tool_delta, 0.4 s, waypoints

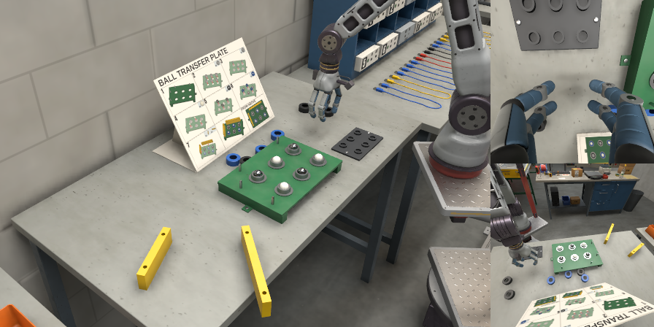R 268 802 1414, 0 100 -1, -63 0 -78, 52, tips 18 -34 147, 18 34 147, -18 33 146, -18 -34 146. Base. Camera 892, 1 58 81, 100 -1 0

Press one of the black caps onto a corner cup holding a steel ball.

R445373532501500500501t500500500i500500500m500500500r500500500 B500500500
